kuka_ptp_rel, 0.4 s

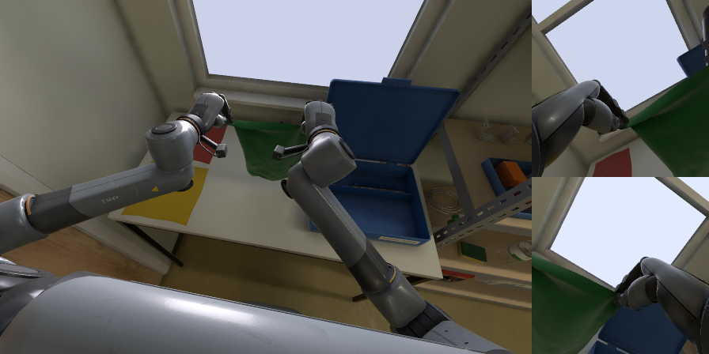R joints 12 12 -41 116 -30 -63 54, 572 -14 1144, 55 13 -83, 84 0 55, 0, tips 15 41 124, 24 49 124, 6 51 125, -13 48 121. L joints 9 68 -37 128 -16 -44 90, 566 192 1140, 56 -17 -81, -82 0 -57, 0, tips 12 -46 122, 23 -42 122, 6 -56 127, -13 -48 121. Torso joints 814. Base. Head 10 56. Camera 120 12 1557, 55 10 -83, 17 -99 0

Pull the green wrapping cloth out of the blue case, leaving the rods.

R: PTP_REL {A1 1.79, A2 -0.45, A3 1.26, A4 -2.47, A5 1.30, A6 1.02, A7 -0.18}
L: PTP_REL {A1 2.65, A2 -1.30, A3 -0.89, A4 -2.43, A5 1.55, A6 0.53, A7 -1.16}
